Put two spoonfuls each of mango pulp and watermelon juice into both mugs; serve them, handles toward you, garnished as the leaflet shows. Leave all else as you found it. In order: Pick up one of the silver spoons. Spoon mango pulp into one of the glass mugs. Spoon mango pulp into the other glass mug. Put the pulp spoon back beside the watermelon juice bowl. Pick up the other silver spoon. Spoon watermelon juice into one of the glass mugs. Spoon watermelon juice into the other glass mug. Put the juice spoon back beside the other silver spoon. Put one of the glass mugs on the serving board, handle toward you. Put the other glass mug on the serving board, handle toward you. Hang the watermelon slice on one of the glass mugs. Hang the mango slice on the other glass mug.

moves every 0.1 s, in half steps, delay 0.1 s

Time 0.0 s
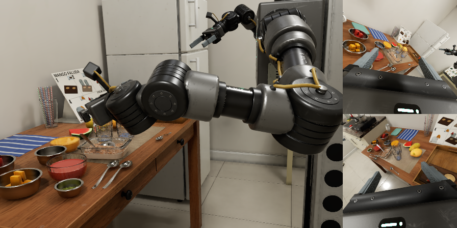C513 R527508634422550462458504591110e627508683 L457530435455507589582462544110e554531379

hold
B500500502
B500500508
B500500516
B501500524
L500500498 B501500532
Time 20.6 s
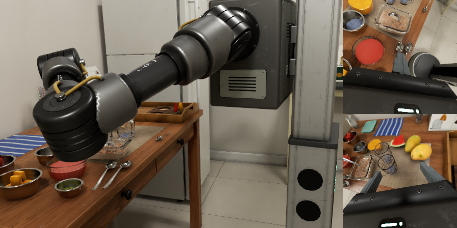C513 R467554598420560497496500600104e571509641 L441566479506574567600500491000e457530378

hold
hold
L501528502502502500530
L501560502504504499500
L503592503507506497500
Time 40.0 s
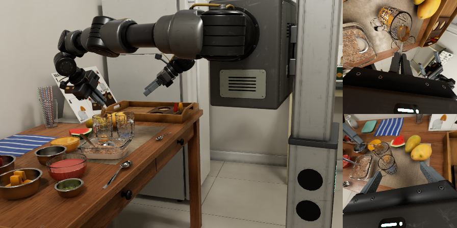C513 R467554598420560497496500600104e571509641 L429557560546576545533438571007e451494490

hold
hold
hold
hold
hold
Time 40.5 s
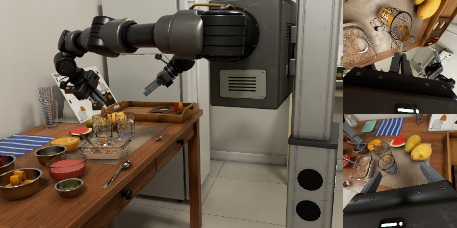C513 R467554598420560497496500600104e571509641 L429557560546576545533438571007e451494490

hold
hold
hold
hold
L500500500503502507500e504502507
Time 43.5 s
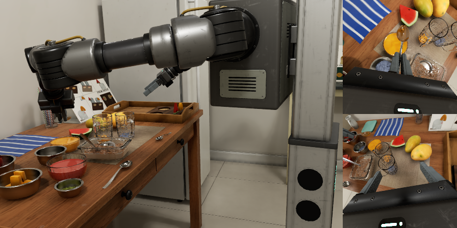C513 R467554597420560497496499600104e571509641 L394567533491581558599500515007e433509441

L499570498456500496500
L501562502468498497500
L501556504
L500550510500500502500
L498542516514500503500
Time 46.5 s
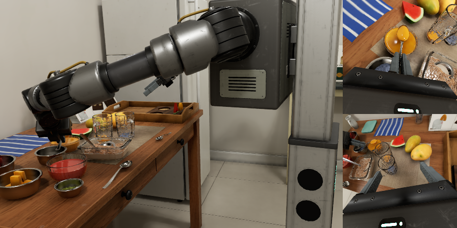C513 R467554598420560497496500600104e571509641 L392586534489567573599501514007e436526435

hold
hold
hold
hold
hold
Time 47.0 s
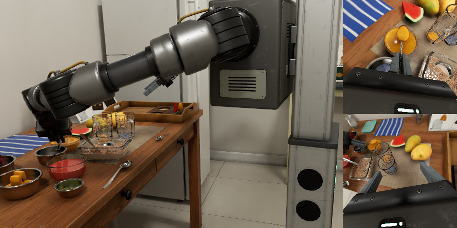C513 R467554598420560497496500600104e571509641 L392586534489567573599501514007e436526435

hold
hold
hold
hold
hold
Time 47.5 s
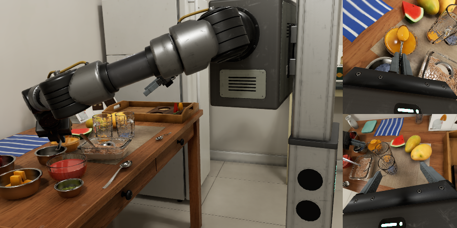C513 R467554598420560497496500600104e571509641 L392586534489567573599501514007e436526435

hold
hold
hold
hold
hold
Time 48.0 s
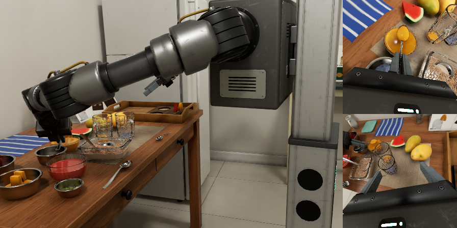C513 R467554598420560497496500600104e571509641 L392586534489567573599501514007e436526435

hold
hold
hold
hold
hold
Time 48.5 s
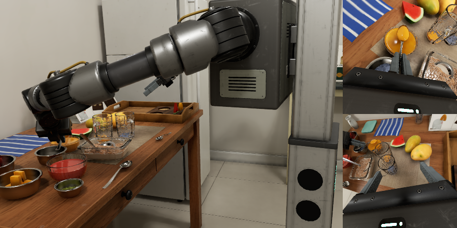C513 R467554598420560497496500600104e571509641 L392586534489567573599501514007e436526435

hold
hold
hold
hold
hold
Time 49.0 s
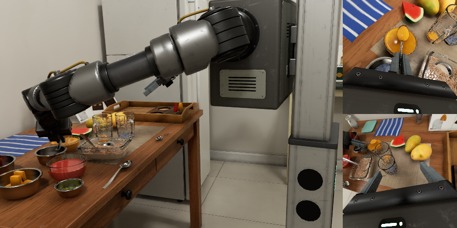C513 R467554598420560497496500600104e571509641 L392586534489567573599501514007e436526435

hold
hold
hold
hold
hold
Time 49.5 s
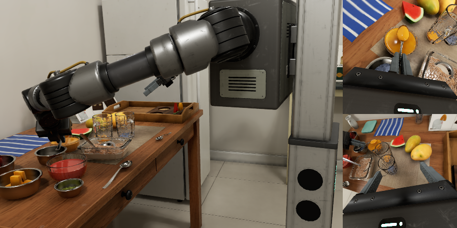C513 R467554598420560497496500600104e571509641 L392586534489567573599501514007e436526435

hold
hold
hold
hold
hold
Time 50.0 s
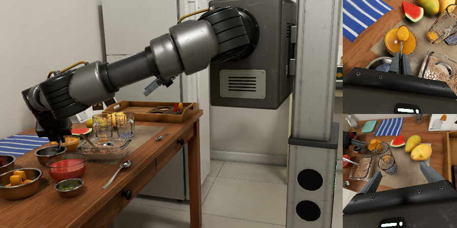C513 R467554598420560497496500600104e571509641 L392586534489567573599501514007e436526435

hold
hold
hold
hold
hold
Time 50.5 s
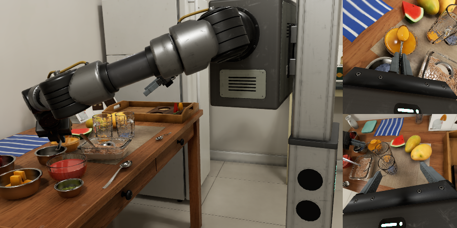C513 R467554598420560497496500600104e571509641 L392586534489567573599501514007e436526435

hold
hold
hold
hold
hold
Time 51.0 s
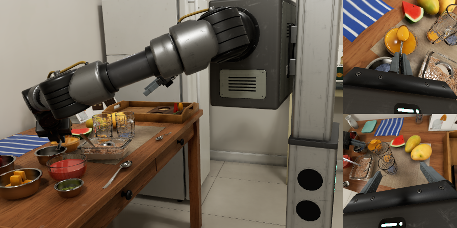C513 R467554598420560497496500600104e571509641 L392586534489567573599501514007e436526435

hold
hold
hold
hold
hold
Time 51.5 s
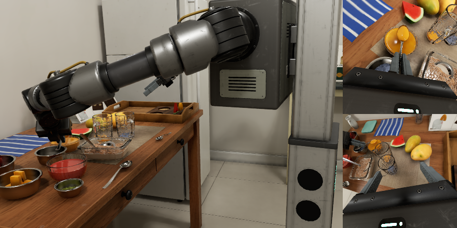C513 R467554598420560497496500600104e571509641 L392586534489567573599501514007e436526435

hold
hold
hold
hold
hold
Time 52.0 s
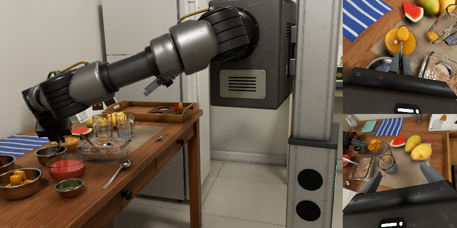C513 R467554598420560497496500600104e571509641 L392586534489567573599501514007e436526435

hold
hold
hold
hold
hold
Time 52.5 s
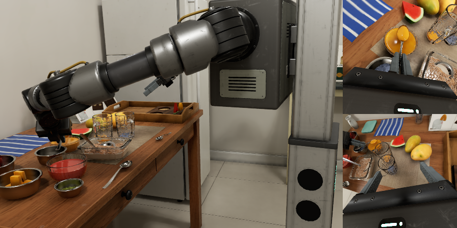C513 R467554598420560497496500600104e571509641 L392586534489567573599501514007e436526435

hold
hold
hold
hold
hold
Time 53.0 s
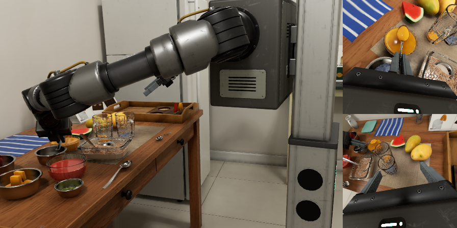C513 R467554598420560497496500600104e571509641 L392586534489567573599501514007e436526435

hold
hold
hold
hold
hold
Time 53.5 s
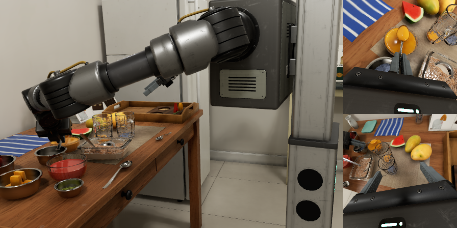C513 R467554598420560497496500600104e571509641 L392586534489567573599501514007e436526435

hold
hold
hold
hold
hold
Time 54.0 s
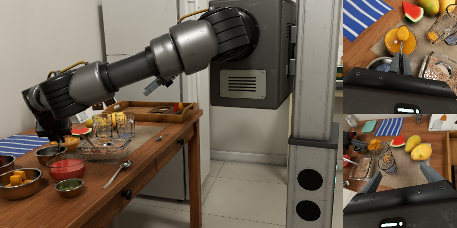C513 R467554598420560497496500600104e571509641 L392586534489567573599501514007e436526435

hold
hold
hold
hold
hold
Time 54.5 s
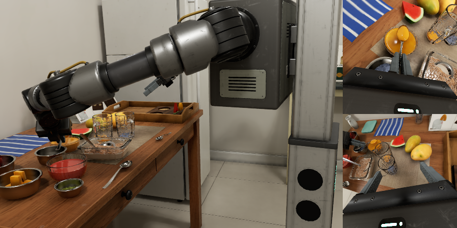C513 R467554598420560497496500600104e571509641 L392586534489567573599501514007e436526435

hold
hold
hold
hold
hold
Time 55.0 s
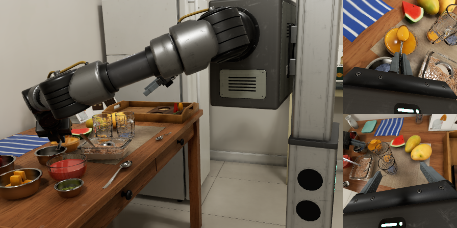C513 R467554598420560497496500600104e571509641 L392586534489567573599501514007e436526435

hold
hold
hold
hold
hold
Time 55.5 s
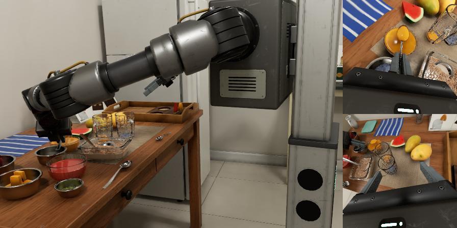C513 R467554598420560497496500600104e571509641 L392586534489567573599501514007e436526435

hold
hold
hold
hold
hold
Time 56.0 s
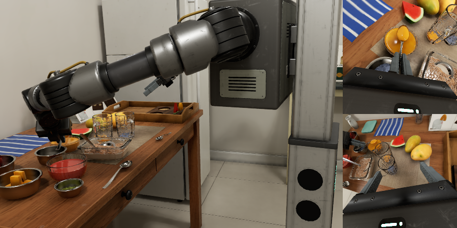C513 R467554598420560497496500600104e571509641 L392586534489567573599501514007e436526435

hold
hold
hold
hold
hold
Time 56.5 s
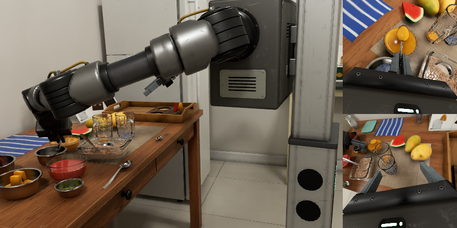C513 R467554598420560497496500600104e571509641 L392586534489567573599501514007e436526435

hold
L500480500
L500458500
L502430500498500500500
L509416504498498500500
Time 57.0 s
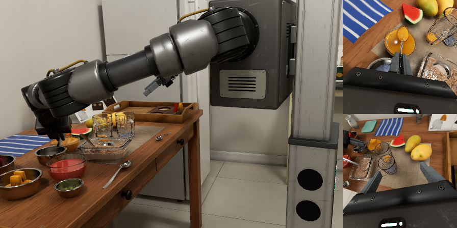C513 R467554598420560497496500600104e571509641 L392582534489567573599501514007e436524434

L529416515498496500500
L553430529498494500500
L572456542498492500500
L583480548498490500500
L590500554500488500500
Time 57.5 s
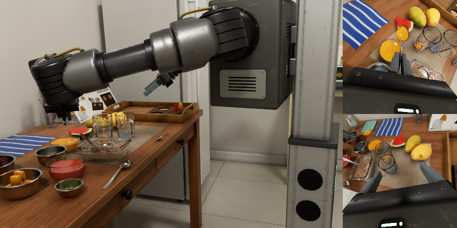C513 R467554598420560497496500600104e571509641 L400565539486569571598501518007e434517433

L592506554500488500500
L589508551500488498500
L581504548500490498500
L565506538500492500500
L547504527500494498500
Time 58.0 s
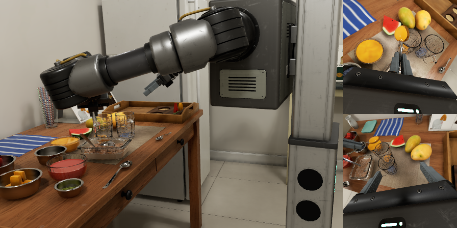C513 R467554598420560497496500600104e571509641 L422566552480569569596500528007e436522442

L527498515497492487500
L515490508492490471500
L507486506488486462500
L507486506487486458500
L505486505487486458500
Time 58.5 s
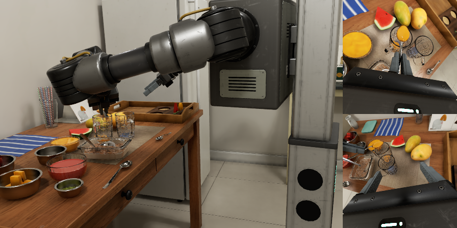C513 R467554597420560497496500600104e571509641 L429565556486575565592487536007e436520450

L505484505487486458500
L503484507487486458500
L503484507487486458500
L500486508487486458500e508456547
L500486508487486458500e509448547
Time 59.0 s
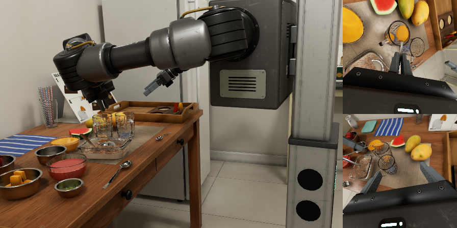C513 R467554598420560497496500600104e571509641 L430562558507583556577460549007e438512461

L496486507487486460500e512442552
L496488507487486460500e519442560
L494488507485484459500e534444576
L494490509485484458500e551448598
L494492509488486462500e562466605
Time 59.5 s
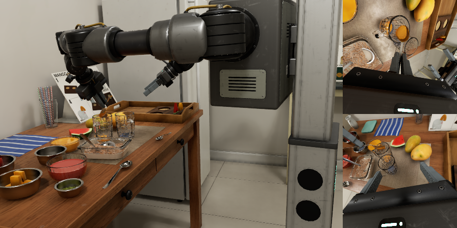C513 R467554598420560497496500600104e571509641 L429559560531582548552443563007e442499475

L489488510491488469500e555486581
L493488504494492480500e533500545
hold
hold
hold
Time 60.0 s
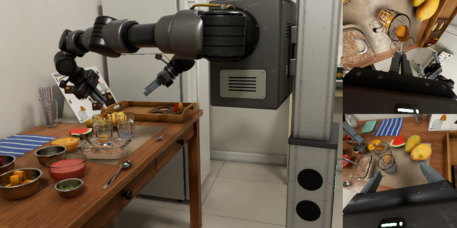C513 R467554598420560497496500600104e571509641 L428556562545577546533438571007e452495491

hold
hold
hold
hold
hold
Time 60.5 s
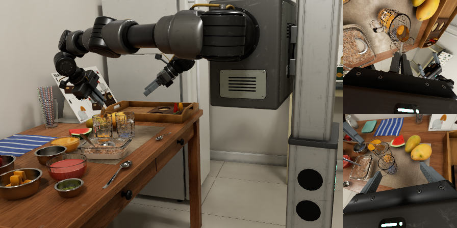C513 R467554598420560497496500600104e571509641 L428557561545576546533438571007e452495491

hold
hold
hold
hold
hold
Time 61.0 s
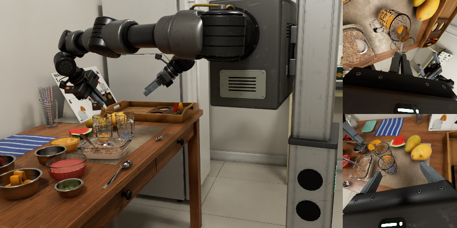C513 R467554598420560497496500600104e571509641 L428557561545576546533438571007e452495491

hold
hold
hold
hold
hold
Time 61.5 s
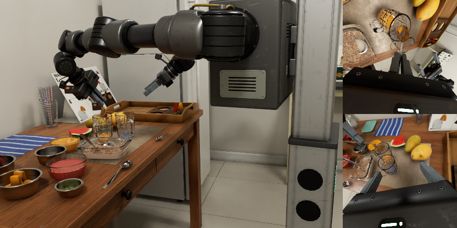C513 R467554598420560497496500600104e571509641 L428557561545576546533438571007e452495491

hold
hold
hold
hold
hold
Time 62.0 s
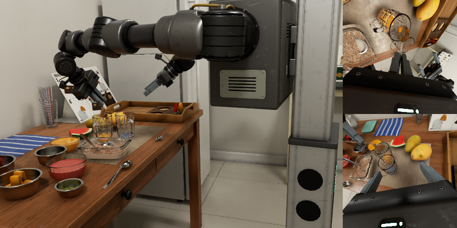C513 R467554598420560497496500600104e571509641 L428557561545576546533438571007e452495491

hold
hold
hold
hold
hold
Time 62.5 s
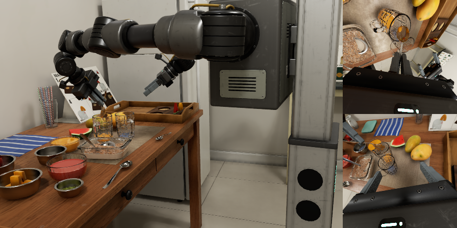C513 R467554598420560497496500600104e571509641 L428557561545576546533438571007e452495491

hold
hold
hold
hold
hold
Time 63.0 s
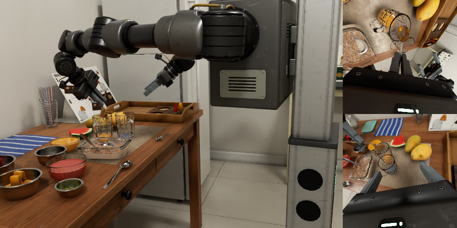C513 R467554598420560497496500600104e571509641 L428557561545576546533438571007e452495491

hold
hold
hold
Le494496492
Le488492483
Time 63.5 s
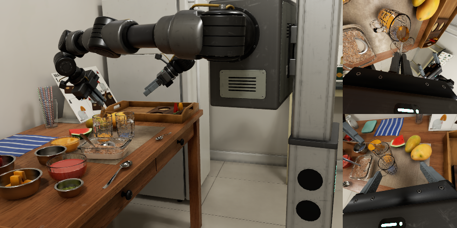C513 R467554598420560497496500600104e571509641 L428557561545576546533438571007e452495491

Le481490475
L503504497504504511500e468488453
L507508496510510529500
L508508492514518546500
L507508487519522560500
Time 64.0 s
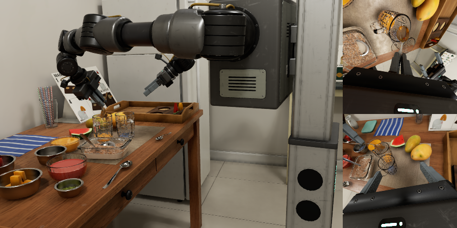C513 R467554598420560497496500600104e571509641 L429558561540579546540439569007e446493482

L505508487520522564500
L507512489521522567500e465506412
L504516491520524564500e477508433
L502518490520524564500e481518442
L493518488520524564500
